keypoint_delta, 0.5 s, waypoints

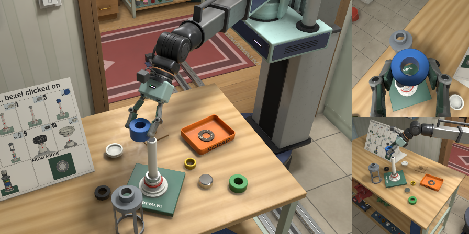R -84 760 817, -36 67 -65, -87 0 49, 53. Camera 1021, 1 66 75, 100 -1 0

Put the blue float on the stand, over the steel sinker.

R527515507495500504508501496
